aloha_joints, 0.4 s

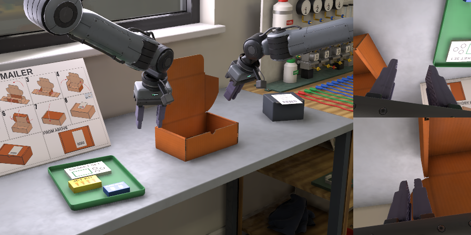R joints -20 25 -38 109 16 -50 15, 336 -128 145, 51 13 -85, -27 96 -2, 10. L joints -11 55 -61 122 9 -63 56, 209 218 147, 29 1 -96, 17 98 6, 48. Torso joints 763. Base. Camera -1128 786 659, 85 -42 -32, -44 -90 -1
[-0.198, 0.959, -1.066, 2.126, 0.150, -1.096, 0.976, 0.51, -0.341, 0.429, -0.657, 1.909, 0.271, -0.875, 0.260, 0.11, 0.763, 0.000, 0.000, 0.000]

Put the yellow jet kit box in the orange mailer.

[-0.368, 1.101, -0.843, 2.046, -0.106, -0.893, 1.285, 1.00, -0.426, 0.572, -0.458, 2.129, -0.033, -0.997, 0.400, 0.00, 0.764, 0.000, 0.000, 0.000]
